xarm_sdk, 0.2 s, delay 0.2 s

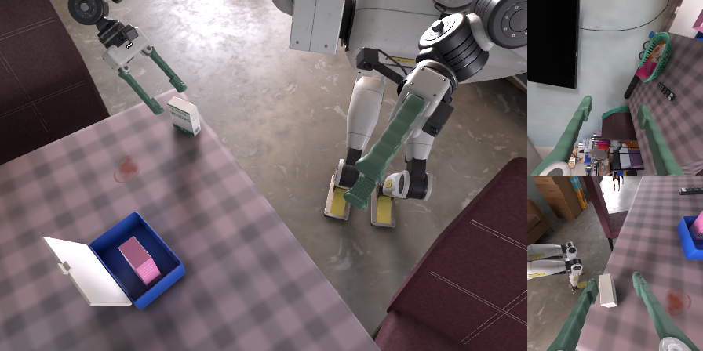R 387 -600 133, 26 67 -70, 94 -35 1, 69. L 729 -166 422, 90 -40 -17, -18 0 -98, 90. Camera 1040 -232 880, -54 -11 -84, -20 98 0
right.set_servo_cartesian([386.9, -600.0, 133.0, 179.5, -45.5, 69.7])
right.set_gripper_position(474)
left.set_servo_cartesian([729.4, -166.1, 421.9, -99.8, -4.3, -113.4])
left.set_gripper_position(615)

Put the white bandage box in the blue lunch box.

right.set_servo_cartesian([358.3, -604.7, 119.2, 180.1, -45.3, 70.7])
left.set_servo_cartesian([729.7, -166.0, 421.8, -99.8, -4.3, -113.3])
